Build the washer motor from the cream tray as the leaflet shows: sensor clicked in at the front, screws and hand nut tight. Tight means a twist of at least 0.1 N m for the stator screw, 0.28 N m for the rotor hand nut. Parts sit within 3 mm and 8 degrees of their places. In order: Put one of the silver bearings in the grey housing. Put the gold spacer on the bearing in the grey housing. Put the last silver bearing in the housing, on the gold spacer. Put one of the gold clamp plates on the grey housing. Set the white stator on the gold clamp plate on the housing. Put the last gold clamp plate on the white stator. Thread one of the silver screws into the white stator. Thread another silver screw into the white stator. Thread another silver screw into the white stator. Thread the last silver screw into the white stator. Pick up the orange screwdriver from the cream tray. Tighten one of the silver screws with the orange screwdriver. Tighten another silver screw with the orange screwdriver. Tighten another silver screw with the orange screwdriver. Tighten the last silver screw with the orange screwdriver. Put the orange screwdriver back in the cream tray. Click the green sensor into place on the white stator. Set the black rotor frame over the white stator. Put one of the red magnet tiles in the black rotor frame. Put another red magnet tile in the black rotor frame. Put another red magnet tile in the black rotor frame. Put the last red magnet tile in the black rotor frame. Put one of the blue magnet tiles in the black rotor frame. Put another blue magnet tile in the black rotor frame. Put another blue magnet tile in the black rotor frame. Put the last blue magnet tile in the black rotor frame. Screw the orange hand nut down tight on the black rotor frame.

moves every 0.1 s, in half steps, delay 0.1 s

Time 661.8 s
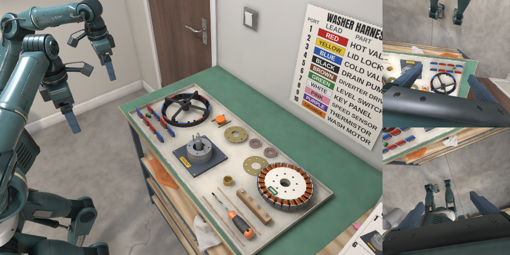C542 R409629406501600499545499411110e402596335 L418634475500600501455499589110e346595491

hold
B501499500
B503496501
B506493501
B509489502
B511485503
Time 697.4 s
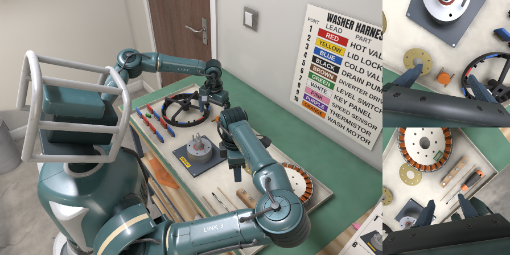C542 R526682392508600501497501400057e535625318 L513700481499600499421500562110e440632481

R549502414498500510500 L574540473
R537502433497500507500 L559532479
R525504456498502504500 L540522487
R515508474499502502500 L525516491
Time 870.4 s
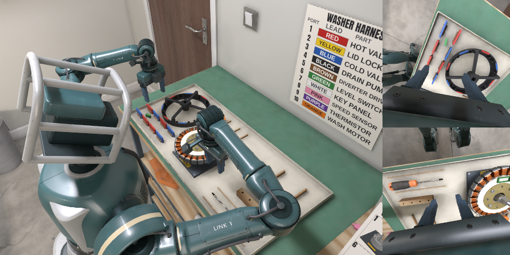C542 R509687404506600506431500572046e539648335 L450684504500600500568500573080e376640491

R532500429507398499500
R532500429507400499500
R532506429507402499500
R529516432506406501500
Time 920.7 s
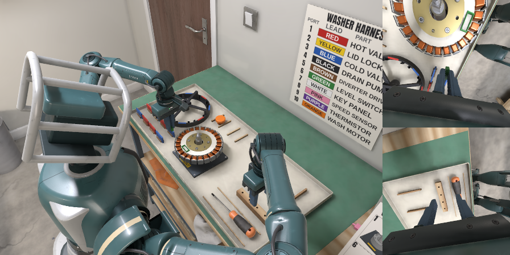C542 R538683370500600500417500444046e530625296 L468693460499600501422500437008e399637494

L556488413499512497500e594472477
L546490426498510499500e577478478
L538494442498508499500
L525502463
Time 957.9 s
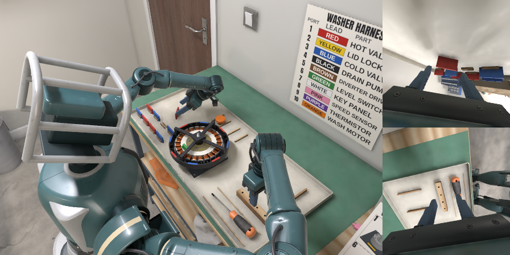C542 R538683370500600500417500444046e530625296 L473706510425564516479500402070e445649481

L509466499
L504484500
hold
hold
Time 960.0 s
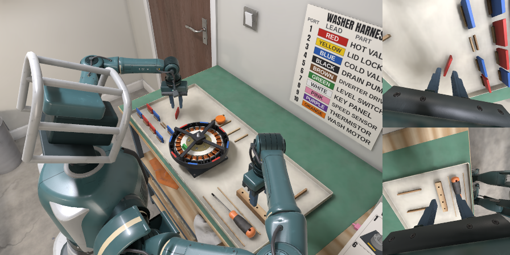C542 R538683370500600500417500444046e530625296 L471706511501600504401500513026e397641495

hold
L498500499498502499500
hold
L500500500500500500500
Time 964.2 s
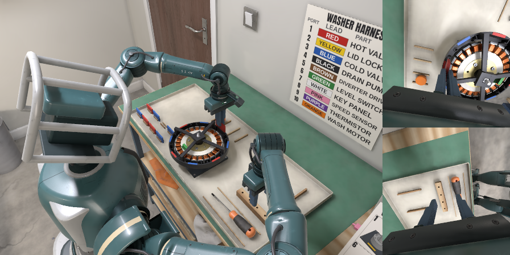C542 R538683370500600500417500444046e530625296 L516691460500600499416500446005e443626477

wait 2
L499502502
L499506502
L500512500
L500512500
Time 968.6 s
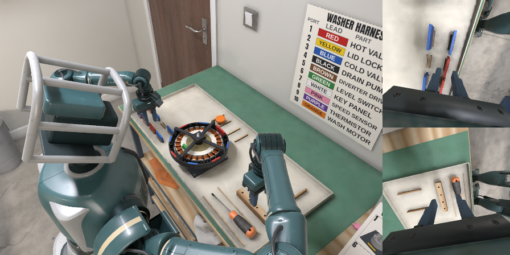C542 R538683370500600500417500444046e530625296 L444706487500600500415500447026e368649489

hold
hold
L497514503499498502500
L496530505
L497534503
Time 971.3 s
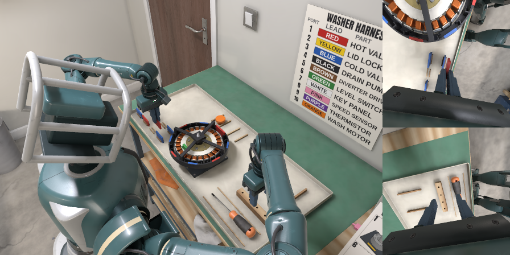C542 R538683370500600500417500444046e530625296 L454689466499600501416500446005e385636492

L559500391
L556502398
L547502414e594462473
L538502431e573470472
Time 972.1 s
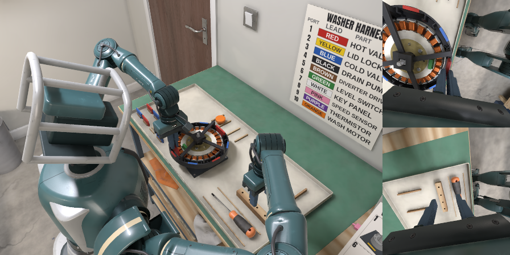C542 R538683370500600500417500444046e530626296 L472690433499600500416499446005e420621485

L500500500501500498500
hold
hold
hold
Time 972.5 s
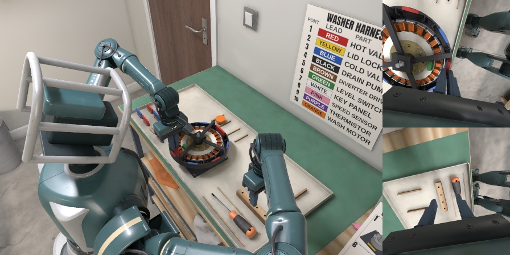C542 R538683370500600500417500444046e530626296 L472691432500600500416500446005e421621485

L499502502
L498504506
L498508504
L499512502
L500512500
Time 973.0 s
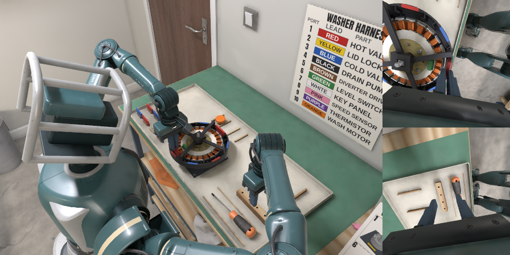C542 R538683370500600500417500444046e530626296 L472692433500600500416500446005e420622486

L500512500
L500512500
L500500500
hold
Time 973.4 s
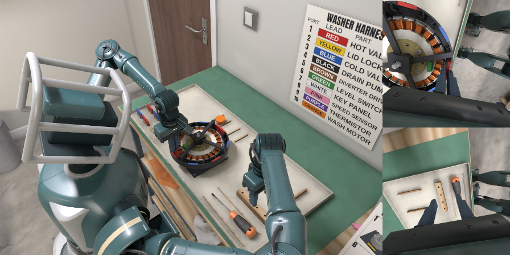C542 R538683370500600500417500444046e530625296 L472693433500600500416500446005e421623486

hold
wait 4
L500500500
L501502498
hold
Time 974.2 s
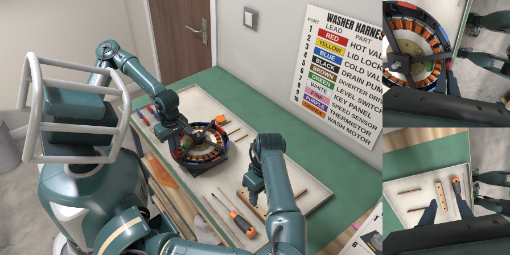C542 R538683370500600500417500444046e530626296 L472693433500600500416500446005e421623486

hold
L498502499
hold
L497502501
hold
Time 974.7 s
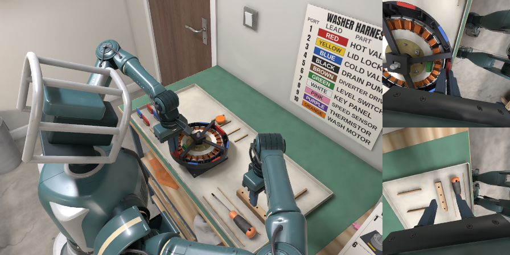C542 R538683370500600500417500444046e530626296 L472694433500600500416500446005e421623486

L499502502
L501502503
L501502503
L504502502
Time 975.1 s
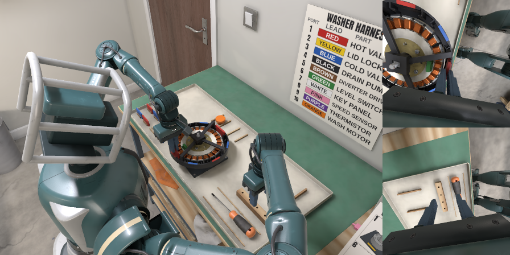C542 R538683370500600500417500444046e530626296 L471694433500600500416500446005e421623486

L504502502
L504502500
L504504500
L503504499
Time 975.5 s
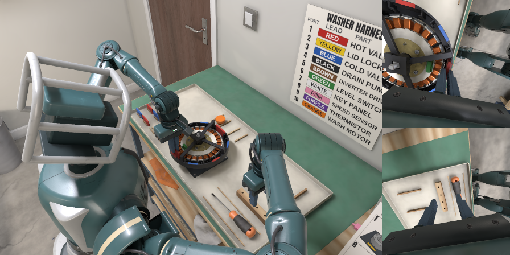C542 R538683370500600500417500444046e530626296 L472695433500600500416499446005e421623486

L503502499
L503502499
hold
L500502500
L499502502
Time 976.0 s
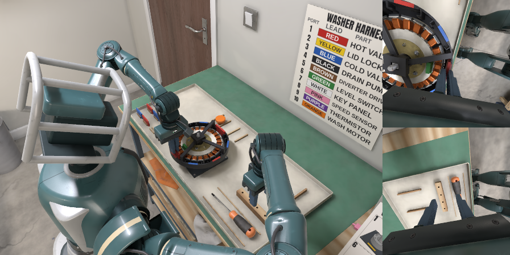C542 R538683370500600500417500444046e530626296 L472695433500600500416500446005e422624486

hold
hold
hold
L500502500
L500506500
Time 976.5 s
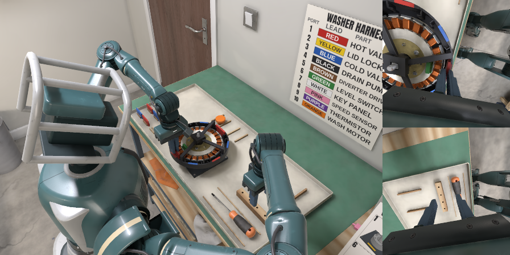C542 R538683370500600500417500444046e530626296 L472696433500600500416500446005e421624486

L500508500
L500508500
L500506500
hold
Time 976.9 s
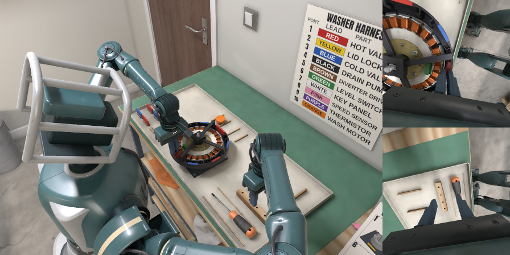C542 R538683370500600500417500444046e530626296 L472697433500600500416500446005e422624486

hold
L500500500500500500513
hold
hold
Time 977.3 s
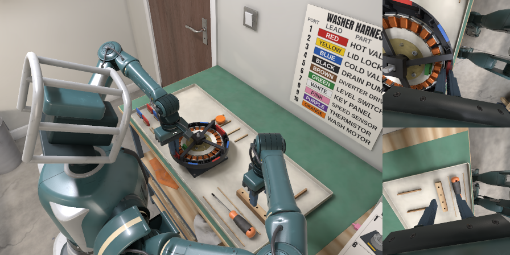C542 R538683370500600500417500444046e530626296 L472698433500600500416500446010e422625487

hold
hold
hold
L498482504
L495466511500500500508
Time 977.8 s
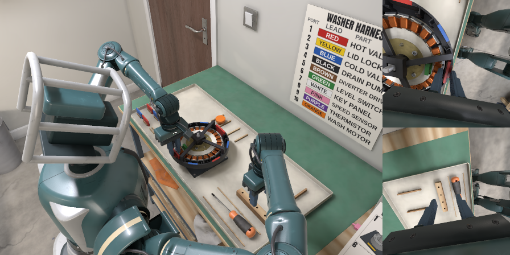C542 R538683370500600500417500444046e530626296 L472697433500600500416500446018e422625487

L479464539
L460474570
L444486596e387532526
L439496607e376544521
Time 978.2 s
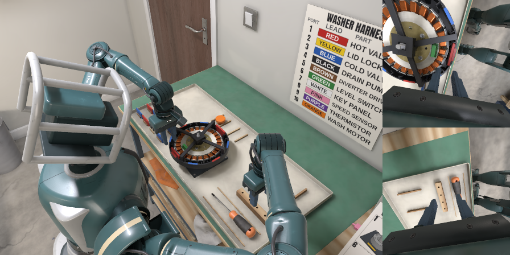C542 R538683370500600500417500444046e530626296 L466691444500600500416500446026e410626490

L436500610e378556511
L435502612e386562502
L435502612e395562492
L436502614501502503500e409556485
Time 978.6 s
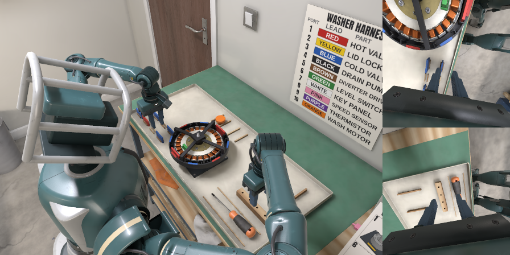C542 R538683370500600500417500444046e530626296 L453690467501600500416500446026e384637492

L436502614
L438504611
L442522601
L450544587
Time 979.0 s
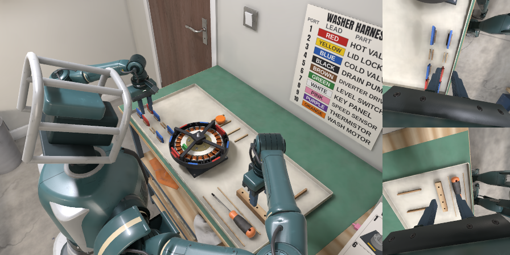C542 R538683370500600500417500444046e530626296 L440691490500600499415500447026e367649488

L467560558
L482564532
L495552513
L498536504
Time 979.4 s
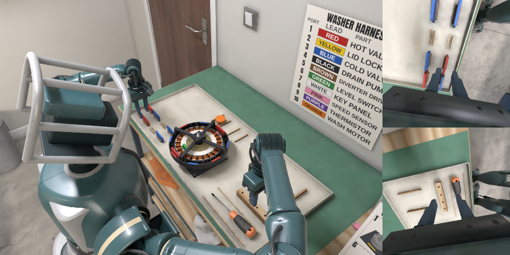C542 R538683370500600500417500444046e530626296 L434703501500600500415500447026e361655485

L500518500
hold
hold
hold
L502514501500498500500
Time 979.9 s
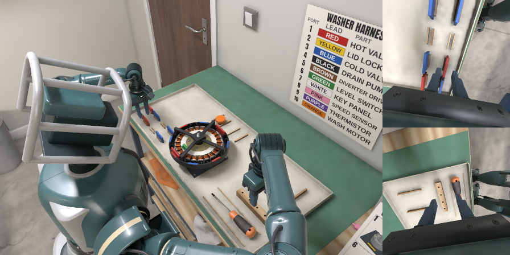C542 R538683370500600500417500444046e530626296 L434706501500600500415500447026e360656485

L504528500
L504530500
L502524501
L500514500
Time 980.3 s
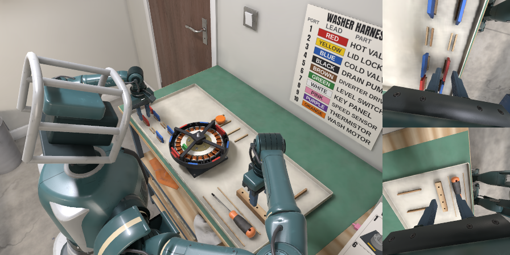C542 R538683370500600500417500444046e530626296 L434711501500600500416500446026e361656485

hold
L500500500
L500500500500498500474
hold
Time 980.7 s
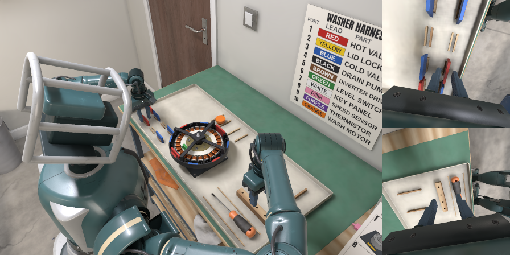C542 R538683370500600500417500444046e530626296 L434713501500600500416500446026e361656485

hold
hold
hold
hold
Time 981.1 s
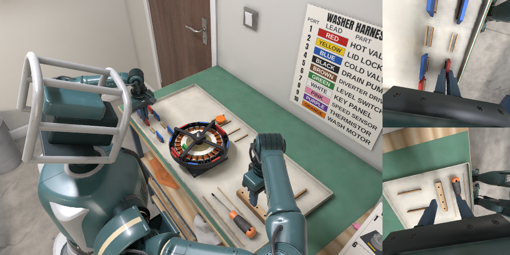C542 R538683370500600500417500444046e530626296 L434713501500600500416500445005e361656485

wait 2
L500482500
L502460501
L505432498498504499500
L510412491498512499500
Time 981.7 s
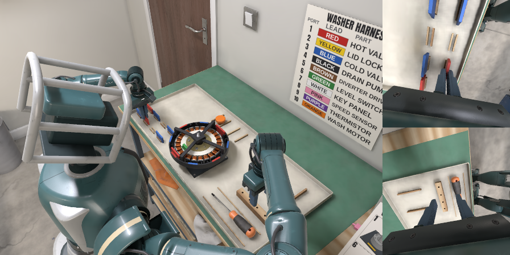C542 R538683370500600500417500444046e530626296 L435709501500600500416500446005e361655485

L526400480500526500500
L546400468500544500500
L568424453500566500500e566438524
L584454440500584500500e576432521
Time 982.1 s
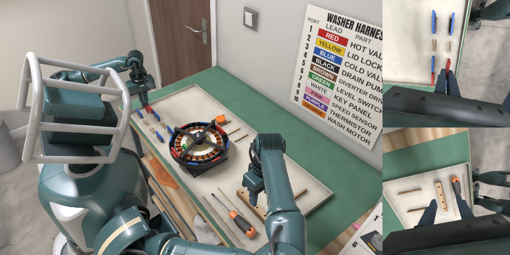C542 R538683370500600500417500444046e530626296 L440689497500600500407500462005e367650488

L594478433500594500500e588436518
L597494430498596499500e594448514
L594500433499592497500e593456507
L590502436499586497500e592464502
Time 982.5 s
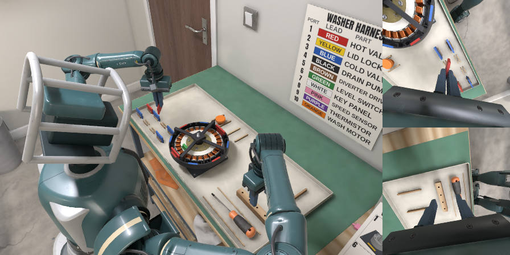C542 R538683370500600500417500444046e530626296 L459683483499600500404499527005e385636492

L581502443499578497500e586474497
L568506453499566497500
L547520466499548497500
L531534478500530500500
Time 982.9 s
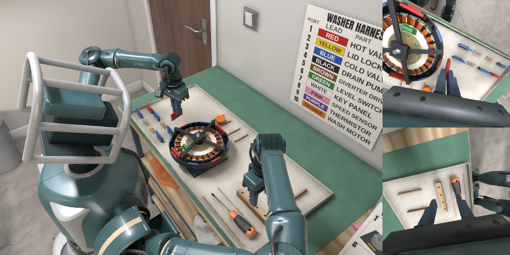C542 R538683370500600500417500444046e530626296 L476683471500600500434500575005e403630492

L515536489500516500500
L506530496
L500516500
hold
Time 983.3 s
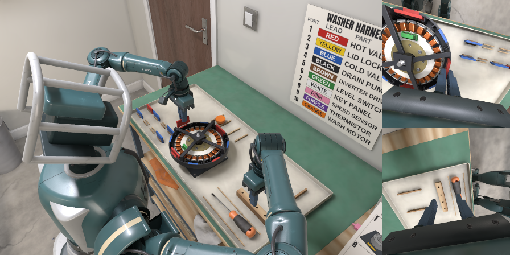C542 R538683370500600500417500444046e530626296 L480690468500600500446500584005e408632492

L500500500
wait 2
L503502499
L505504498
L505508498
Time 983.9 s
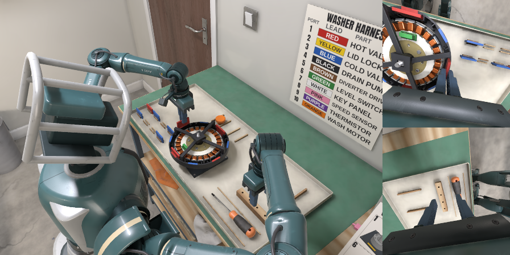C542 R538683370500600500417500444046e530626296 L480691468500600500446500584005e409633492

L501510498
L500510500
L499510502
L500510500
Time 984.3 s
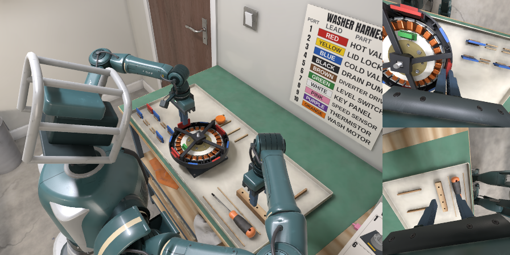C542 R538683370500600500417500444046e530626296 L481693468500600500446500584005e409633492

L500512500
L500512500
L500512500
L500510500
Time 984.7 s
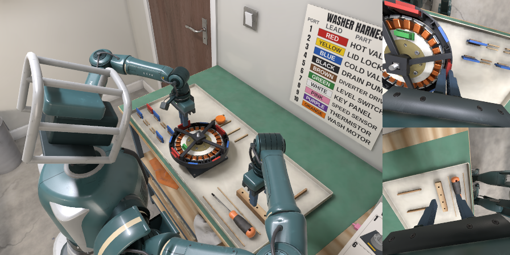C542 R538683370500600500417500444046e530626296 L481695468500600500446500584005e409634493

L500510500
L500510500
L500510500
hold
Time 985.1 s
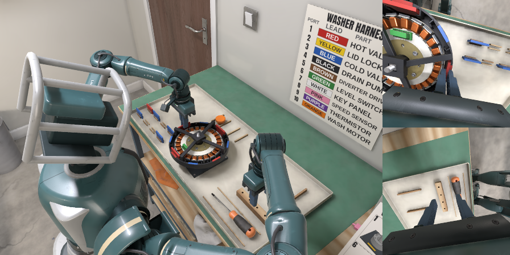C542 R538683370500600500417500444046e530626296 L481697468500600500446500584005e410635493

hold
L500500500
hold
L500500500502500501513
hold
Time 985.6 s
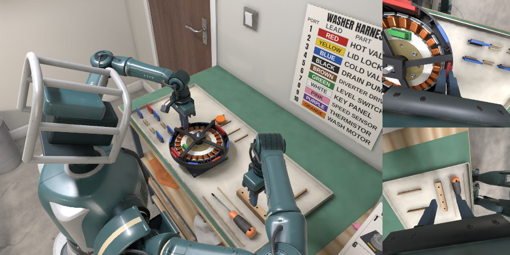C542 R538683370500600500417500444046e530626296 L481698468500600500446500584005e410636493

L501500498500500500500
hold
L500500500
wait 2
L499484502e497486497
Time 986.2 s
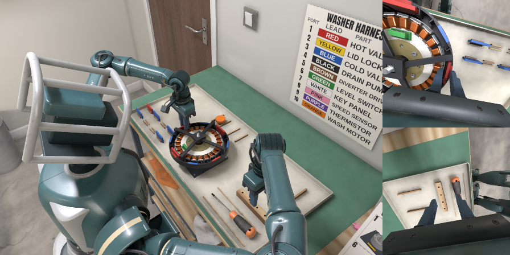C542 R538683370500600500417500444046e530626296 L481698468500600500446500584018e410636493

L495466507500494500508
L478462526500478500500
L460470548500460500500
L444484572500442500500
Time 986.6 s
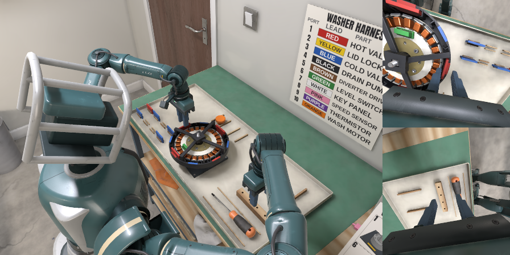C542 R538683370500600500417500444046e530626296 L479693470500600500440500580026e407633493

L430494588500428500500
L423500595499422502500e411524499
L422500597499420502500
L423500595502420501500
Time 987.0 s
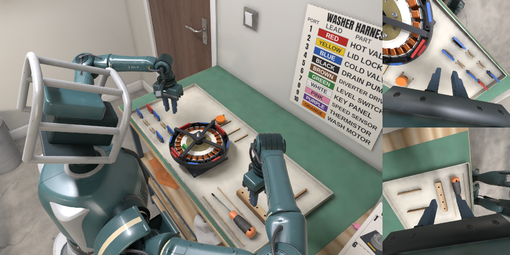C542 R538683370500600500417500444046e530626296 L465691487500600500409501542026e390638493

L422502597501418503500
L423502595501420503500
L427506591502426501500
L439524576502436501500
